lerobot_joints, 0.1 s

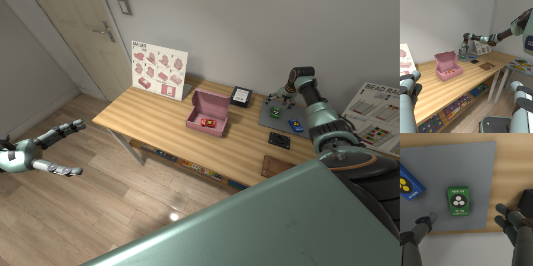R joints 26 53 60 41 -82 -69, 510 -681 95, 19 -17 -97, 70 71 1, 99, tips 0 -59 146, 12 58 146, -12 58 147. L joints 7 57 108 133 -77 21, 433 217 326, 3 -98 -21, -100 -4 1, 126, tips 0 84 140, 12 -83 141, -12 -83 141. Torso joints 721. Base. Head -22 55. Camera 120 -28 671, 53 -21 -82, -37 -93 0
{"right_j1.pos": 26.1, "right_j2.pos": 52.8, "right_j3.pos": 60.0, "right_j4.pos": 41.2, "right_j5.pos": -82.0, "right_j6.pos": -68.9, "right_grip.pos": 79, "right_thumb_x.pos": 0.0, "right_thumb_y.pos": -58.7, "right_thumb_z.pos": 145.5, "right_index_x.pos": 11.5, "right_index_y.pos": 57.7, "right_index_z.pos": 146.2, "right_middle_x.pos": -11.5, "right_middle_y.pos": 57.5, "right_middle_z.pos": 146.8, "left_j1.pos": 6.9, "left_j2.pos": 56.9, "left_j3.pos": 108.3, "left_j4.pos": 133.2, "left_j5.pos": -76.7, "left_j6.pos": 20.6, "left_grip.pos": 100, "left_thumb_x.pos": 0.0, "left_thumb_y.pos": 83.9, "left_thumb_z.pos": 140.4, "left_index_x.pos": 11.5, "left_index_y.pos": -82.8, "left_index_z.pos": 141.5, "left_middle_x.pos": -11.5, "left_middle_y.pos": -82.9, "left_middle_z.pos": 141.1, "t1.pos": 720.8, "forward.pos": 0.0, "left.pos": 0.0, "turn_left.pos": 0.0, "pan.pos": -22.0, "tilt.pos": 55.0}

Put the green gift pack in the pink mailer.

{"right_j1.pos": 31.8, "right_j2.pos": 51.9, "right_j3.pos": 50.7, "right_j4.pos": 38.1, "right_j5.pos": -79.6, "right_j6.pos": -74.2, "right_grip.pos": 79, "right_thumb_x.pos": 0.0, "right_thumb_y.pos": -58.7, "right_thumb_z.pos": 145.5, "right_index_x.pos": 11.5, "right_index_y.pos": 57.4, "right_index_z.pos": 146.2, "right_middle_x.pos": -11.5, "right_middle_y.pos": 57.8, "right_middle_z.pos": 146.8, "left_j1.pos": 6.8, "left_j2.pos": 57.0, "left_j3.pos": 108.3, "left_j4.pos": 133.3, "left_j5.pos": -76.7, "left_j6.pos": 20.5, "left_grip.pos": 100, "left_thumb_x.pos": 0.0, "left_thumb_y.pos": 83.9, "left_thumb_z.pos": 140.4, "left_index_x.pos": 11.5, "left_index_y.pos": -82.7, "left_index_z.pos": 141.5, "left_middle_x.pos": -11.5, "left_middle_y.pos": -83.6, "left_middle_z.pos": 140.9, "t1.pos": 720.8, "forward.pos": -0.1, "left.pos": -0.1, "turn_left.pos": 0.0, "pan.pos": -21.8, "tilt.pos": 55.0}
